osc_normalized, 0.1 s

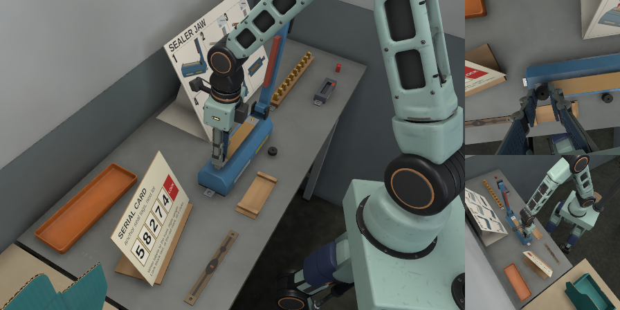R 378 -234 112, 0 0 -100, -31 -95 0, 24. Base. Camera 359 462 841, -1 -69 -72, -99 -7 8

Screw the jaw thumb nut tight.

[0.000, 0.000, 0.000, 0.009, 0.000, -0.334, 0.79, 0.000, 0.000, 0.000]
